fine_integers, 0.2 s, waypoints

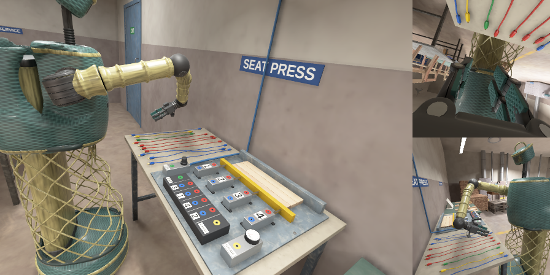R 471 235 189, -86 -18 -48, 21 -98 0, 42. Base. Camera 367 -1215 649, 31 87 -38, 95 -29 12
47094,23463,18920,26041,2773,-15338,4226,0,0,0

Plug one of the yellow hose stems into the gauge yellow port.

45104,26179,15082,24857,2978,-16679,4226,10,0,-2
